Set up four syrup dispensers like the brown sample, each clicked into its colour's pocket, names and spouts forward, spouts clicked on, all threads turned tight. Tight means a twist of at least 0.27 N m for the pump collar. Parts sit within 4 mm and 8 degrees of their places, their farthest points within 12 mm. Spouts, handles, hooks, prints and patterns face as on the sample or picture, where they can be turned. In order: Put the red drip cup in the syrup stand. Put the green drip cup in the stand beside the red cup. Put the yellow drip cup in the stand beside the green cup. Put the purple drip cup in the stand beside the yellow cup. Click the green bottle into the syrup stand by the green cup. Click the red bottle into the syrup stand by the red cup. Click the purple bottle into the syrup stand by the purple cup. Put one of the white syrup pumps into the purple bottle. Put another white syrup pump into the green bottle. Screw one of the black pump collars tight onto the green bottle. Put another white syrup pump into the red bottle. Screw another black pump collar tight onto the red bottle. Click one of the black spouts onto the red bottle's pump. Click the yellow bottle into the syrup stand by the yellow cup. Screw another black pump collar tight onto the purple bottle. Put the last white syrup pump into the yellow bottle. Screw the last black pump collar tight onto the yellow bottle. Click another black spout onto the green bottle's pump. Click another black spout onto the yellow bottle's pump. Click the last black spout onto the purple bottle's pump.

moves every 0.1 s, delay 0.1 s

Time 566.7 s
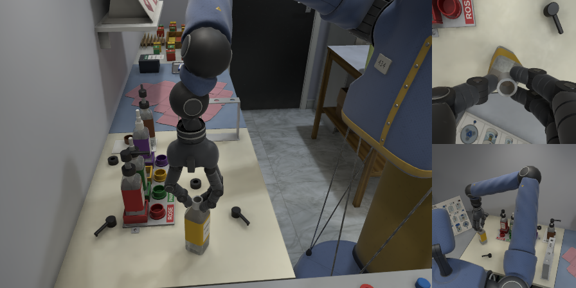C534 R490632391502600500600498497013t500482675i515517677m485519677e503502493

R492451512500496500500
R488443519500495500500e513467520
R485441522501495500500e516464520
R483439523501494500500e518465520
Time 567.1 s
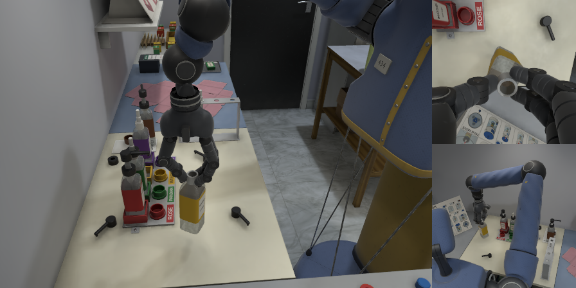C534 R486612398501600500600499503013t500482675i515517677m485519677e509488502

R484440523501493499500e518468518
R483438524501493499500e520468517
R482440525501493500500e520469515
R478447530501493500500e519474516
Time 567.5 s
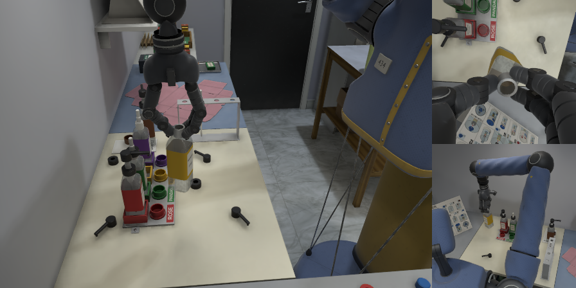C534 R479587408502600500599498513013t500482675i515517677m485519677e517474510

R473455538501492500500e516478518
R468469546501492500500e511486521
R464481550501492500500e507492521
R463491552501492499500e503497520
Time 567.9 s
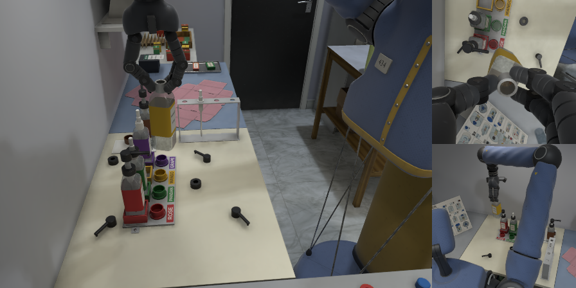C534 R466571425503600501597497524013t500482675i515517677m485519677e523467520

R463496552501492500500e501499519
R465509550501493500500e495506519
R469524546501493500500e490514517
R474540537501492500500e484521516
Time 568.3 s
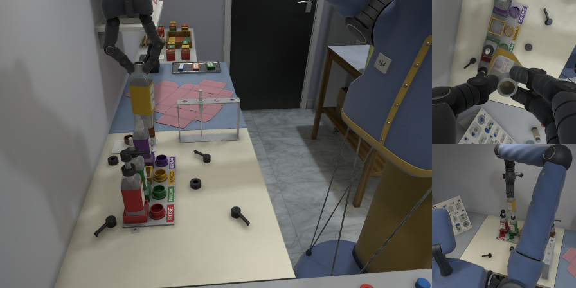C534 R451572447504600501594496535013t500482675i515517677m485519677e522468530

R481552528501493500500e476534517
R488560518501493500500e470543518
R493563512500494501500e473542513
R496563507500494501500e478536507
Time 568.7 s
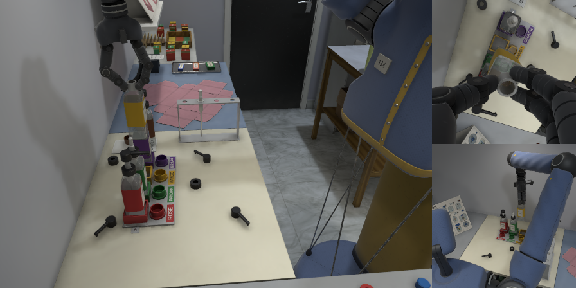C534 R443595458505600502589495545013t500482675i515517677m485519677e512483537

R500559503500495500500e480534502
R502547500500497500500e479538505
R502533499500498501500e483534507
R501517500
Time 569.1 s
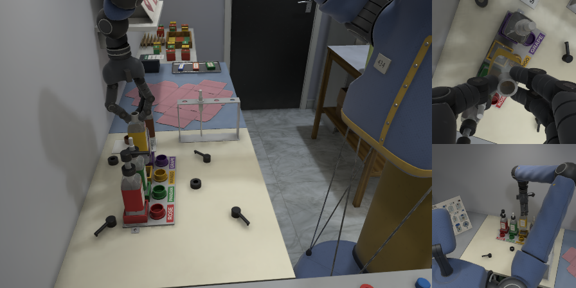C534 R442618460505600503587494550013t500482675i515517677m485519677e505496539

hold
hold
R503498498
R501500498
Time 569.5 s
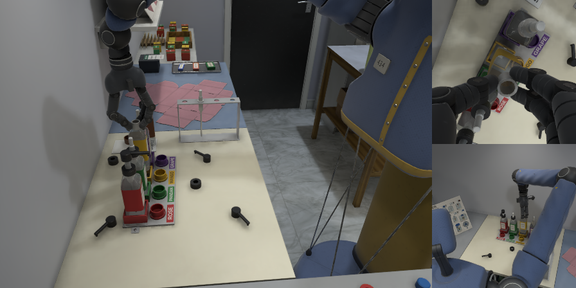C534 R442621460504600503586495550013t500482675i515517677m485519677e504497540

R499506498500502500500
R497513497500504499500
R498517498e489522498
R500518498e488527503
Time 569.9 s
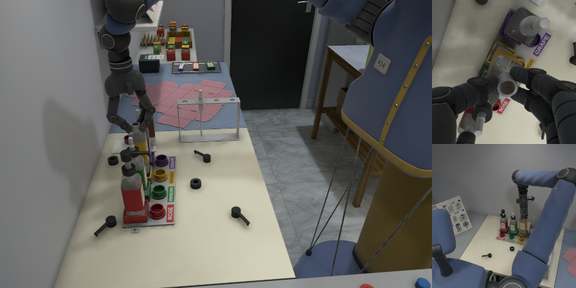C534 R441625459505600502588494548013t500482675i515517677m485519677e502502539

R502518500e490524504
R502516500500500501500
R502512499
R502510498
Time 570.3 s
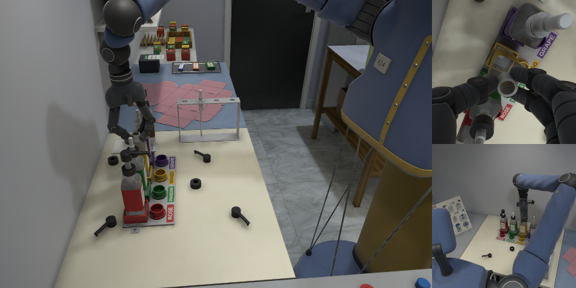C534 R440633459505600502588495547013t500482675i515517677m485519677e499508540

R502511499
R501514499
hold
hold
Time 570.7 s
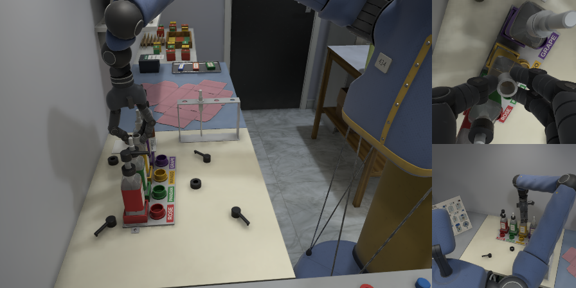C534 R440633459505600503588495547013t500483675i515517676m485519677e499509539

R502504499
R502496499
R502495499
hold
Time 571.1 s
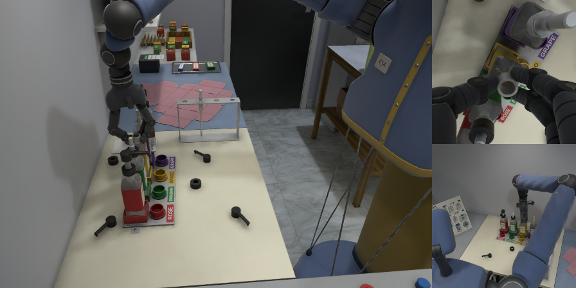C534 R440633459505600503588494547013t500483674i515517677m485519677e499509540

hold
hold
hold
R502497498t500514494i500489496m500488496
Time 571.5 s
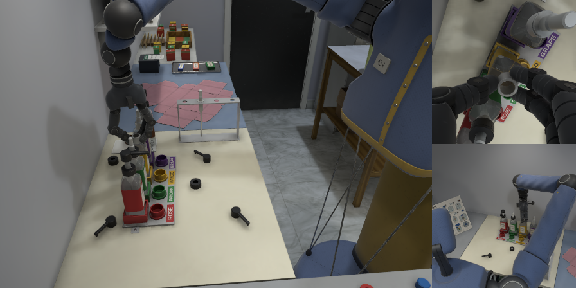C534 R440633459505600502588495547013t500482675i515517677m485519677e499509540

R502498498t500501500i500499500m500499500
Rt500499500i500501500m500501500
R501496499t500498500i500502500m500503500
R501489499t500497499i500503499m500503499
R503480498t500492500i500509500m500508500
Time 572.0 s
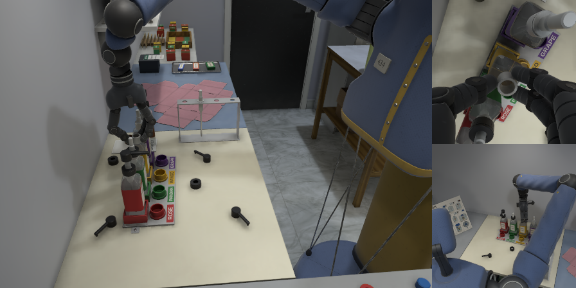C534 R440631459505600502588495547020t500479675i515520677m485522677e500508541

R512472497500498500500t500489501i500513500m500510500
R523469496500494500500i500511501m500507501
R541479494500490500500t500495501i500505501e510483511
R556496491499487500500t500497501e508489513
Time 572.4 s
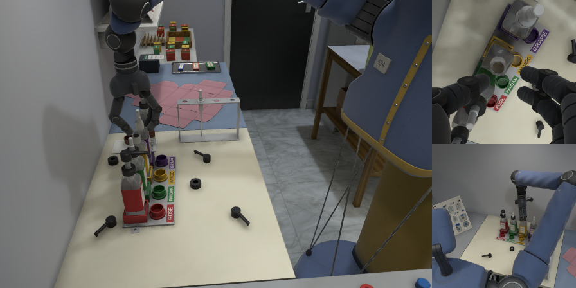C534 R449621458504600502584496554041t500469676i515532678m485531678e503501544

R560516490499485500500m500501500
R556530490499483501500t500499500
R550544491500483500500
R542550492499484500500
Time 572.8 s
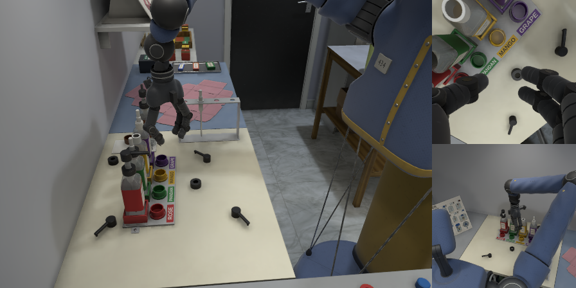C534 R472632454501600502569498572042t500467677i515532678m485532678e503503547

R538555494499485500500e487527494
R532552496499487500500e488526492
R522542496499491500500
R513532498499494500500
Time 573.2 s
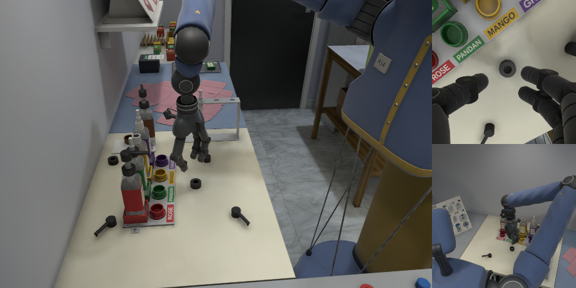C534 R485654452501600502554498584043t500467676i515532678m485532678e498513543

R505517499
hold
hold
hold
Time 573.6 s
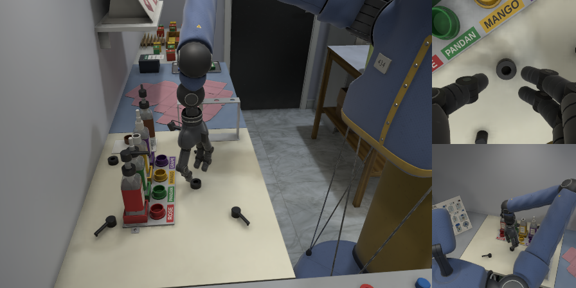C534 R486659452501600501552499585043t500467676i515532678m485532678e497516543

hold
hold
R501511501501500501500
R501523502
R501529502
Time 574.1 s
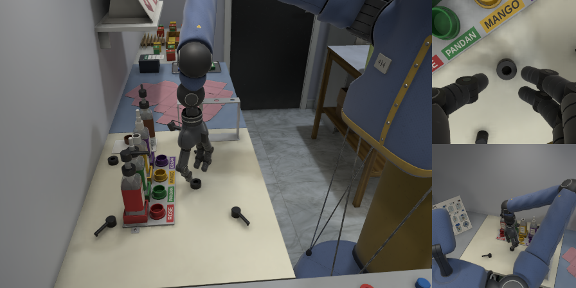C534 R486662452500600502552498585043t500467676i515532678m485532678e496519542

R500524501e493526501
R502514500
hold
R501498499
